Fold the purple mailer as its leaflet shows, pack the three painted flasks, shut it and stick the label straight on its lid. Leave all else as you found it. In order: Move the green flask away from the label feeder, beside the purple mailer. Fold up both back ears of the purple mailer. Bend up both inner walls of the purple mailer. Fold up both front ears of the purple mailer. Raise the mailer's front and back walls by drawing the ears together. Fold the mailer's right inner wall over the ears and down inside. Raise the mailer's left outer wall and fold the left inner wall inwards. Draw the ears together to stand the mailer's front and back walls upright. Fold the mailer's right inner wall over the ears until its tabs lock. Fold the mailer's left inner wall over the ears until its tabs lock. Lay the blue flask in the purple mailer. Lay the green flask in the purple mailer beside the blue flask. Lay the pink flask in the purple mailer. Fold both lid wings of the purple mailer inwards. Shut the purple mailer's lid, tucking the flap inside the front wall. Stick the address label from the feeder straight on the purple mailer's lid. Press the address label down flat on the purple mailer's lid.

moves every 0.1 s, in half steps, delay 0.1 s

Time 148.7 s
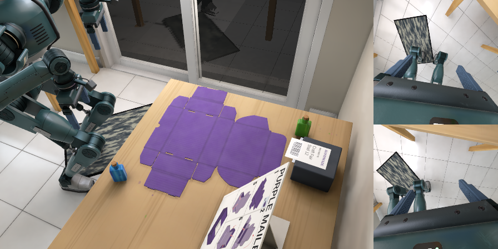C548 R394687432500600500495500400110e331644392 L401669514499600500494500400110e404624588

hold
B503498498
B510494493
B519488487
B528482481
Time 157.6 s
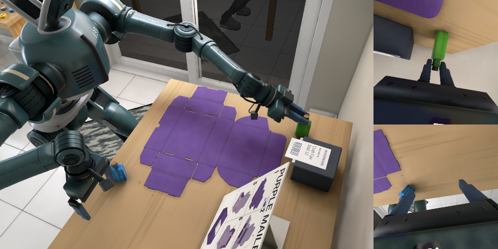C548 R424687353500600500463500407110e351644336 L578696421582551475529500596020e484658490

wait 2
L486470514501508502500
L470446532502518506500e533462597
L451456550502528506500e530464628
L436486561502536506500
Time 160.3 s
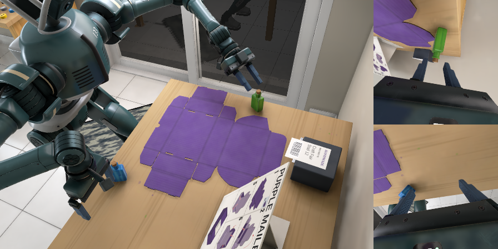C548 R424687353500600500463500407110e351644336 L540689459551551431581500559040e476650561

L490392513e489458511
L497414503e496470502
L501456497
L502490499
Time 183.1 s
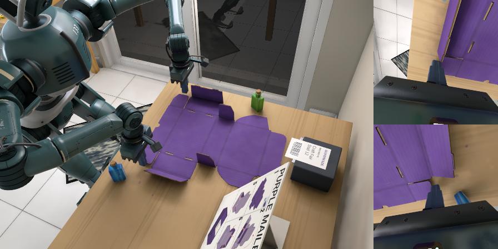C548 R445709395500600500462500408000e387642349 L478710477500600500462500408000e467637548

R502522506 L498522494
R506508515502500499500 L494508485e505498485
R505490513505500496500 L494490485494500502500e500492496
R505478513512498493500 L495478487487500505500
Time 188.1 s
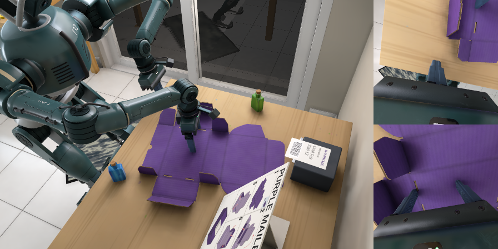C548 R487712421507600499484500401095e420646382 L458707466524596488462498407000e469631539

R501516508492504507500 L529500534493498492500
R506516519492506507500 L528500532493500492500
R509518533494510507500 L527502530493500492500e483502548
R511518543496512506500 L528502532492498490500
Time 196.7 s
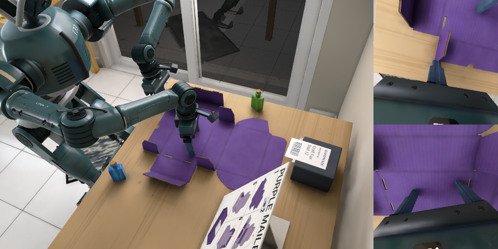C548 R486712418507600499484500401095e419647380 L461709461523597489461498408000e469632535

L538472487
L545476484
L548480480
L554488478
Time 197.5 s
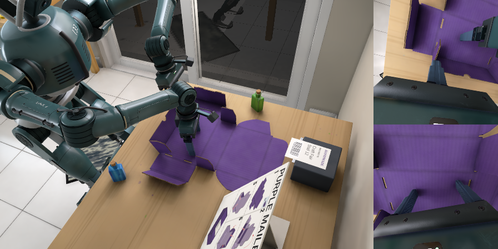C548 R487712418508600499483500402095e419647380 L477699455524596488461498408000e469629533

L514514497
L506490500
R493530499493498503500 L512466502501496502535
R493528499491498493500 L545462510500484511500e496486506
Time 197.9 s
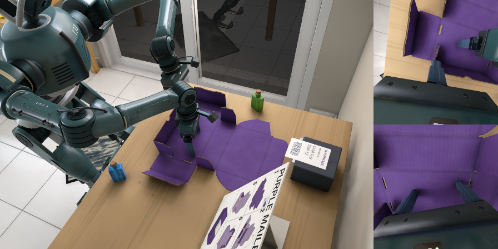C548 R487712418508600499483500401095e419647380 L480698453523597489461498408000e469629532

R494528500488498481500 L576476517502470521540e500498500
R494526500486498477500 L586490515502454525540e504508483
R493528499487498479500 L578496505501440523540
R494528500489500479500 L563500491501430519540
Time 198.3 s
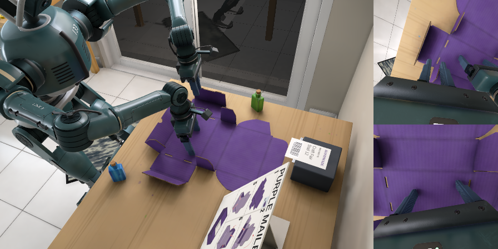C548 R486712418522597496483500402095e416645375 L493691456512599493483495402026e469628531

R492528501489500479500 L549504482501426513540
R492528501490498480500 L540508475499424509540
R492528501489498485500 L534508473500424506540
R493528503491498493500 L531512470502424506540
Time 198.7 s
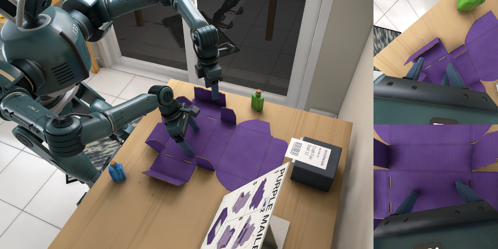C548 R486712418541591492482500402095e412644370 L505691453503600498538497408062e470631520

L528514467502424504539
L518524458501424502500
L508530456501430502500
L503522471500458500500
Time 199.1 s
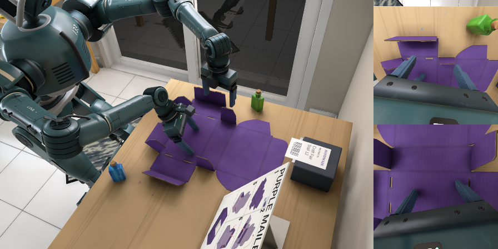C548 R486711418547588491481500402095e411644369 L510694445500600500583500444098e469634507

L503510490500486500500
hold
L502502499
hold
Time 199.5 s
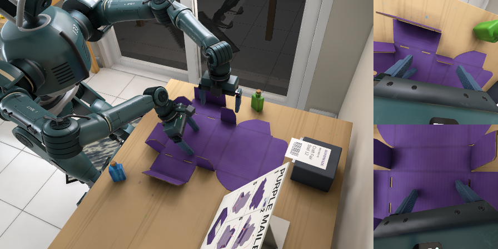C548 R486711418547588491482500402095e411644369 L510697441500600500592500461110e468636502

hold
R494530500 L514502498498504501500
L524508496498506501500
L517540495500506500500
L506566498
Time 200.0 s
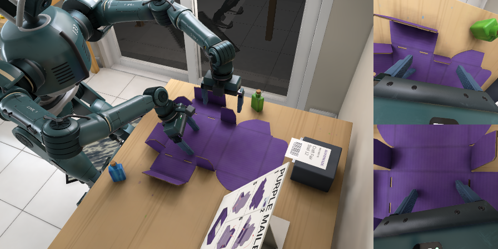C548 R486711418547588491482500402095e411644369 L513697441500600499591500459110e467637500

L495548504e503510512
L487514510
L481504508
L484506509
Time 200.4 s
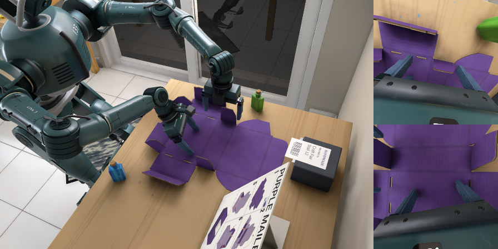C548 R486711418547588491482500402095e411644369 L511706442500600500591500458110e468640501

L480498510
L475488512
L469482513502500506500
L463480515503500512500
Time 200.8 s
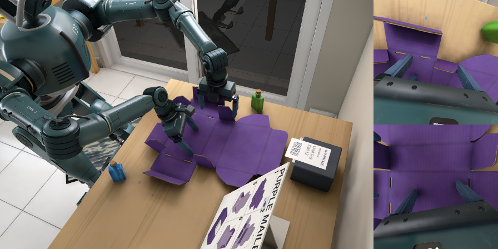C548 R486711418547588492483500401095e411644369 L508704444502600499591498458110e469637507

L459482517505500522500
L456486520507502527500
L456494520508502529500
L456502518508502529500
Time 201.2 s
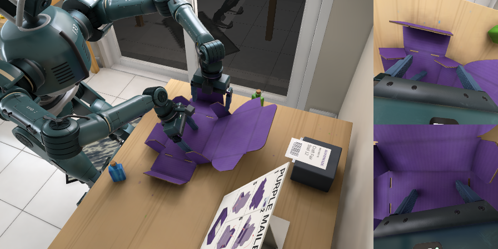C548 R486711419546588492483500401095e411644369 L501698447492600500590507458110e469634511

L456514518507502523500
L459524517507502517500
L473528513
hold
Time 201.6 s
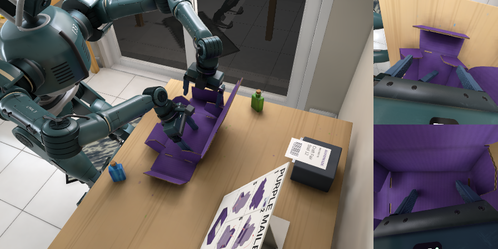C548 R486711419547588492483500401095e411644369 L493695450482598502589517458110e470633514

L493526505
hold
hold
hold
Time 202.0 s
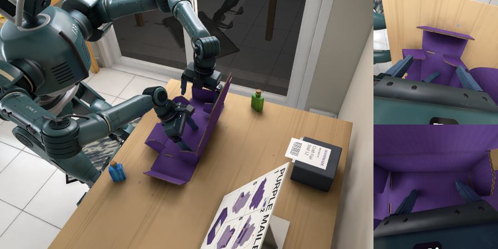C548 R486711419547588492483500401095e411644369 L492695450482598502589517458109e470633515

L481526506505498513500
L468526511507494512500
L473532509502496499500
L491534504495498489497
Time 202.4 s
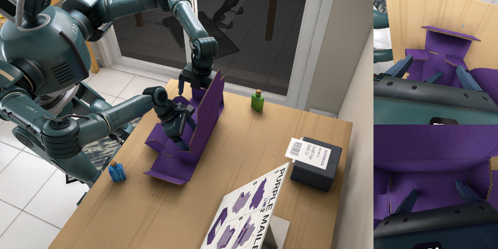C548 R486711419547588492483500401095e411644369 L489696451480598502590519460110e470633517

L501532502496502495500
L514536498500504500481
L526538494501504497500
L530544494499504492466
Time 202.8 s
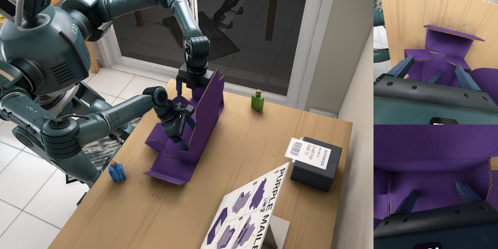C548 R486711419547588492483500401096e411644369 L488697451486599499591512459099e470632520

L527546493496506484500e502508499
R498526494 L524546495495508483462e500504506
R498510494 L516542498497506488500
R494486496494502507469
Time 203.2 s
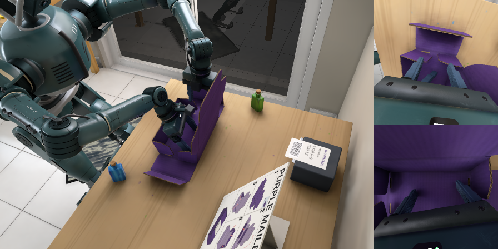C548 R486711419547588492483500401096e411644369 L493699449495600496590503456053e470632519

R475448502
R458418502499502503460
R448426474503506507460
R447444439510508513460
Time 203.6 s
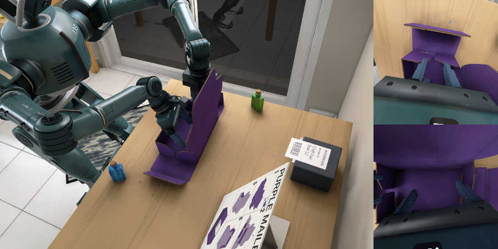C548 R480701419544589490482498402092e409637367 L494699449498600495589500455040e470632520

R451466412515512520467e428480441
R458484396515514522500
R464494391515514522500
R465498393515514522500
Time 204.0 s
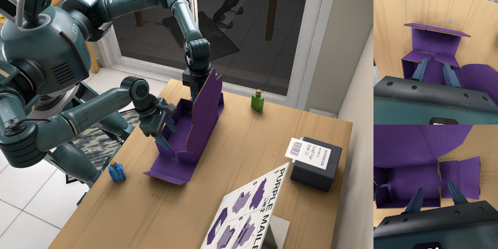C548 R469692402533594495474504404056e394633355 L494699449498600495589500455040e470632520

R464504391514514524500
R466514395512512525500
R470534400511506528500
R473550412511502526500
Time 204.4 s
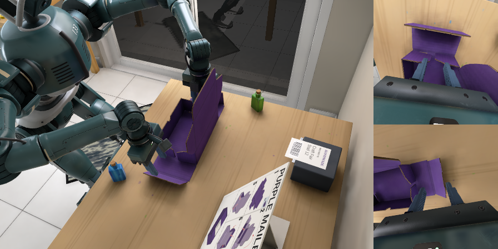C548 R461692378516599503464509407050e383636348 L494699449498600495589500455040e470632520

R484538446507502517500
R496516480
hold
hold
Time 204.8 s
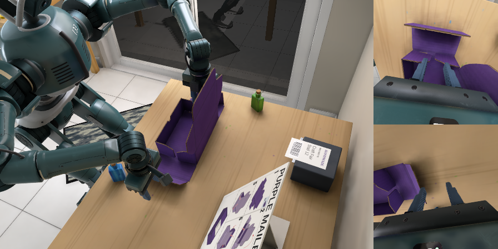C548 R457698366504600509462510408050e381640347 L494699449498600495589500455040e470632520

hold
R506504500
R508506499
R508506499
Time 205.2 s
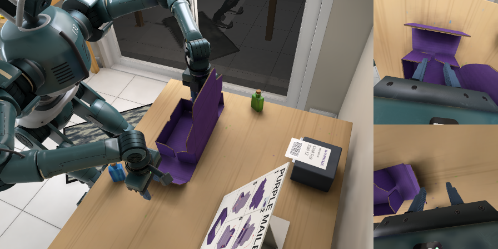C548 R457698366504600508462509408050e381640347 L494699449498600495589500455040e470632520

hold
hold
hold
R502534495499498503500e503504501 L507530501500500500500
R503560490 L507530501498500496497
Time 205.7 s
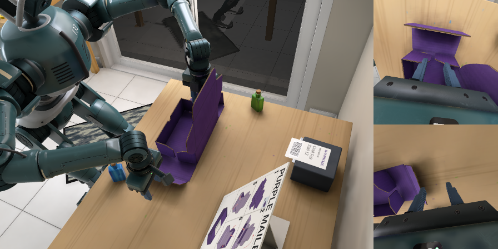C548 R458698366504600508462509408050e382640347 L494699449498600495589500455040e470632520

R505550496 L509530501498502494500
R508524503504500498500 L509530501498502494500
R511514515517500493500
R512516525530500488500
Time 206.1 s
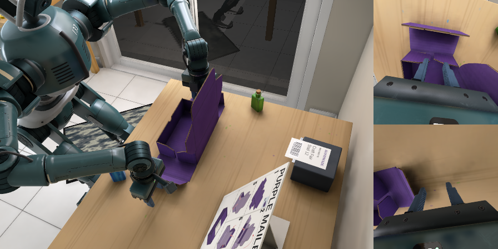C548 R458707366503600509462510408050e383643347 L495700448503600492589494455036e470631522

R516506534531500487500
R520492539526500489500
R519484536515500494500
R515482531
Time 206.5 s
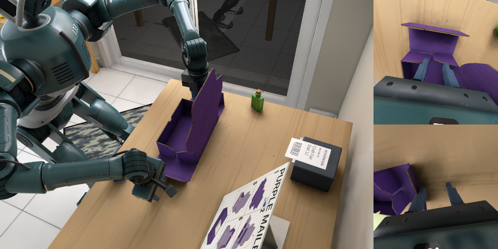C548 R461707373512595529464532412050e381647346 L495700448504600492589493455036e470631522

R519466542493500503500
R527450556483500507500
R534450562477502501500e549450530
R537462565470504491500e545452531
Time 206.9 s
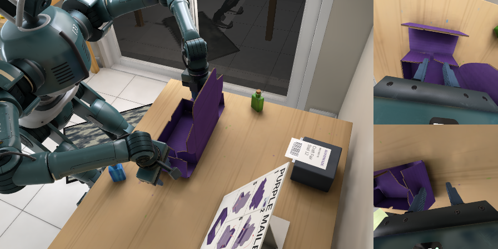C548 R465700382511596525464528411049e386643349 L495700449504600492589493455037e470631522

R540478566467504483500
R542492565467504477500
R541506559464504469500
R540516551464502465500
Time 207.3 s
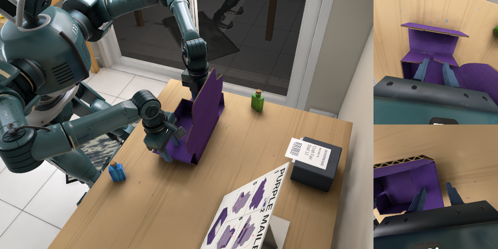C548 R472694396523597501463510408050e396634356 L495700448504600492589493455036e470631522

R534522531470502458500
R526528511477500455500
R522542500483498457500
R517556495487498462487
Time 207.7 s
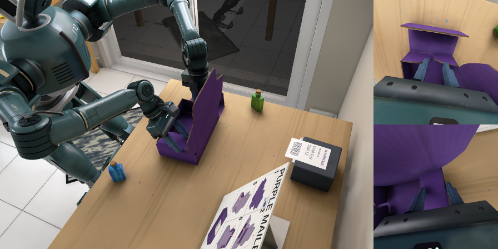C548 R479696404551583478462499407050e402632361 L495700448504600492589493455036e470631522

R509544485492500475500
R496524480497500493474
R495518483500500500500
R497516486501500502490
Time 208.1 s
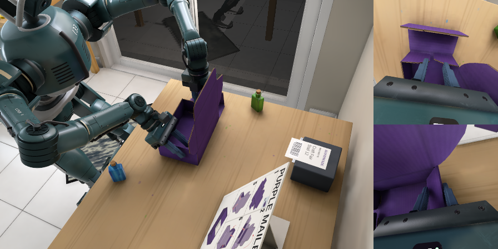C548 R480704401566570473463500407031e402638360 L495700448504600492589493455036e470631522

R499516492501502502490
R499520492501502502490
R500526494500500504490
R500534496500502504490
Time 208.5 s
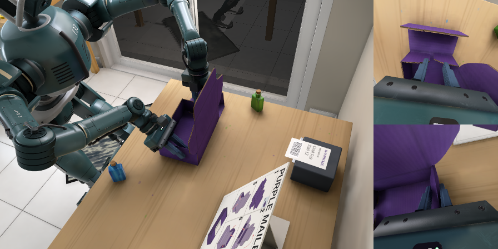C548 R480705400567570474463501407019e400639359 L495700448504600492589493455036e470631522

R501540497e509514505
R502550499e512516508
R503552501
R503558501
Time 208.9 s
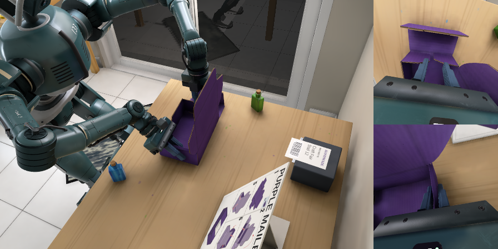C548 R479707399567569473462501407013e401640359 L495700448504600492589492455036e470631522

R503556501500500504495
hold
hold
hold
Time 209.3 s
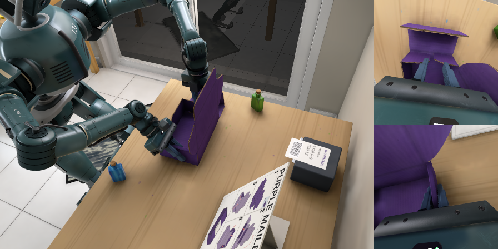C548 R479708399564572474462500408011e401640359 L495700449504600492589492455036e470631522

R505548502498498496496 L503512501
L501496502502500506505
R505548502497498497497 L501482502502500504500
R506546500497498497497 L501470508503502501510
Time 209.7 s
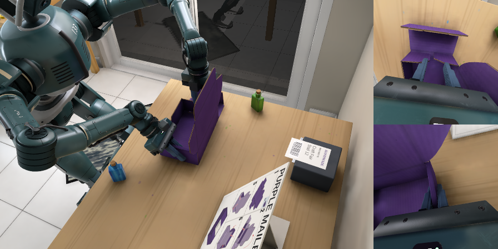C548 R479708399564572474462501408009e401640359 L495699449503600492589494455041e470631522

R506538500499500503500 L500470543508512503500
R507528497500500506500 L505474582512528504500
R509524496 L516486597510548503500
L524498590503566503500
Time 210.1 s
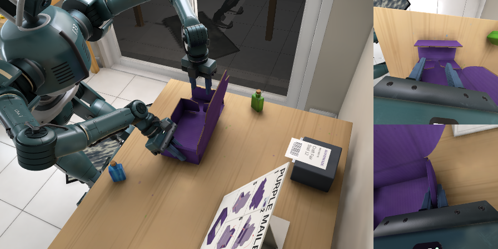C548 R479709400562575476463501407009e401639359 L495692461501600498581498441050e469628529

R506524493497502499500 L526508569494578502500
L526514548488582503500e491518553
L523516530486584502500
L522518521482584499500
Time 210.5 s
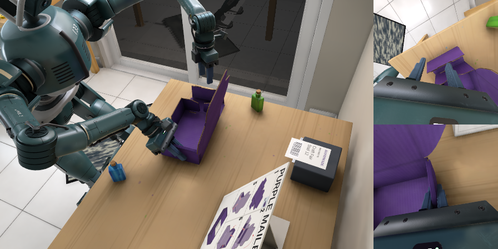C548 R479709400562575476463501407009e401639359 L499693475497600492535493407050e467631544

L520528518478582498500
L519540516475576497500
L518566508471560497500
L516584502471542499500
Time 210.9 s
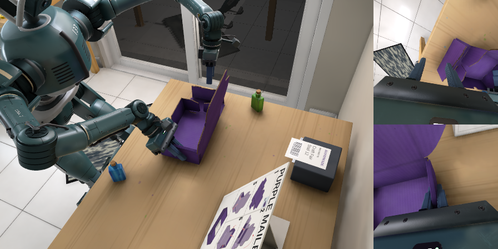C548 R479709400562575476463501407009e401639359 L503700479491597477478475406050e466639551

L509560501483522500500
L504522500494508500500
hold
hold
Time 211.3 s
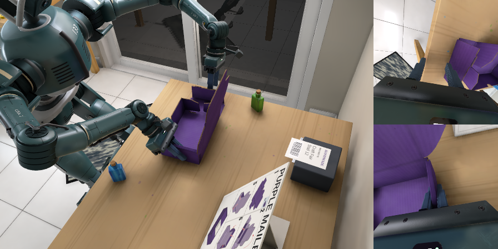C548 R479709400562575476463501407009e401639359 L505709479487594468464465413050e466647554

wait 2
L503504497
hold
L501504497
hold
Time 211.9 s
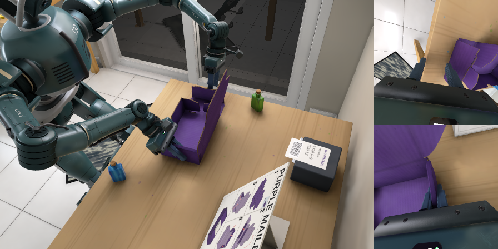C548 R479709400562575476463501407009e401639359 L505710479487594468464465413050e466647554

L502504499
hold
L500504496
L490500480502496499500
L479496463500494500500e505488487
L482488462490494502500
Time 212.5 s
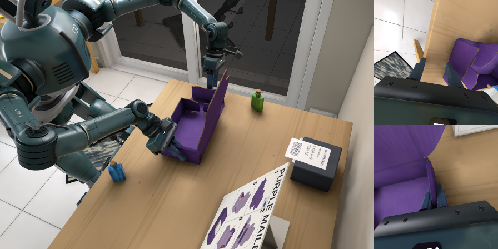C548 R479709400562575476463501407009e401639359 L503709477488594468465466413050e466647553

L489484468481494501500
L492482469475496502500
L493484466473496502500
L493488466472494501500
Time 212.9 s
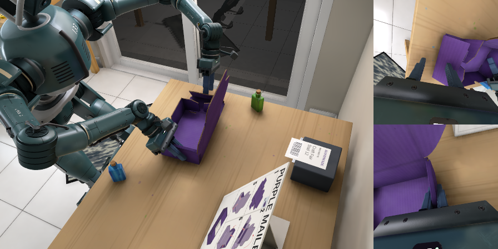C548 R479709400562575476463501407009e401639359 L500706470489589456469455416049e465647555

L492490464473494498500
L491488463479494496500
L493488466485494495500
L496494480
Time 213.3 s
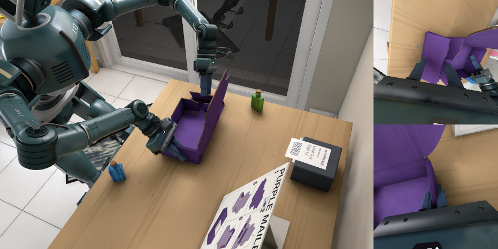C548 R479709400562575476463501407009e401639359 L498702462493579440472440425050e464650558

L501500491497498499500
L502502495500498500500
hold
hold
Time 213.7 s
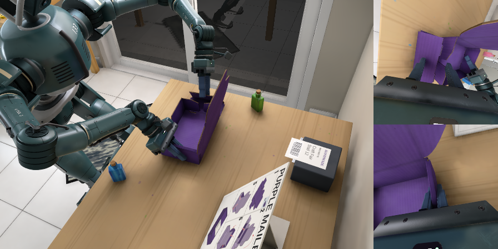C548 R479709400562575476463501407009e401639359 L497701460496578437473438426050e464650558

hold
L506514515537504496500
L508522531574506491480e529436423
L512524534589506490500
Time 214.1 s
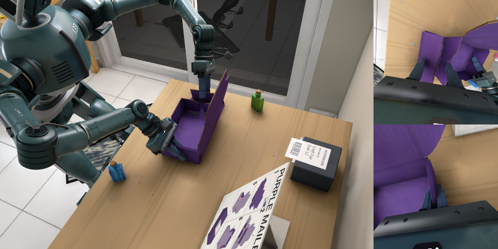C548 R479709400562575476463501407009e401639359 L497703462496588452470454417050e465647555

L514524533587506490460
L510516520554504495461
L505506507521500498500
hold
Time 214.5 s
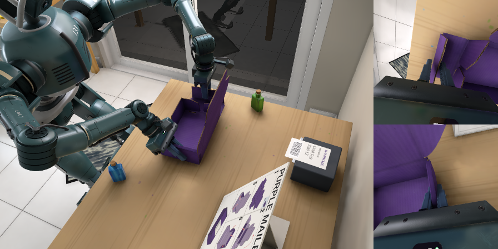C548 R479709400562575476463501407009e401639359 L499707467500600499465499406017e470637535

hold
hold
hold
L500502496498500501500
hold
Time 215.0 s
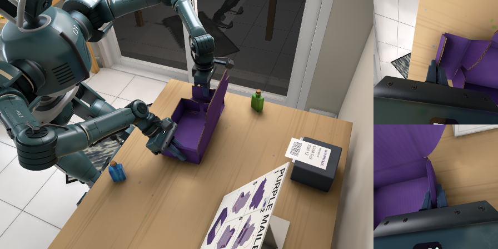C548 R479709400562575476464501407009e401639359 L499706468500600501465501406002e470637534

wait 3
L501490497
L500474496
L497460488500498500500
L495454478504498498500
